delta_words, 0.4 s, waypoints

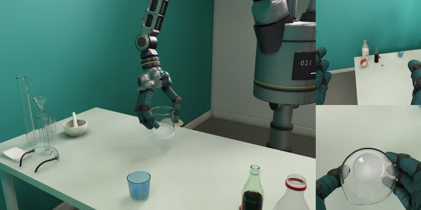R 8 488 1268, 18 94 -30, -87 1 -49, 95, tips 0 -63 232, 37 50 234, 0 61 234, -37 52 234. L 793 155 1114, -72 16 -68, -68 2 73, 202, tips 0 120 232, 37 -117 234, 0 -117 234, -37 -117 234. Camera 1484, -1 31 95, 100 2 0

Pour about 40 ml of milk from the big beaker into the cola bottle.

R right 6 up 39 near 91 cw 8 close 14t500521497i500489498m500489499r500488498 L right 0
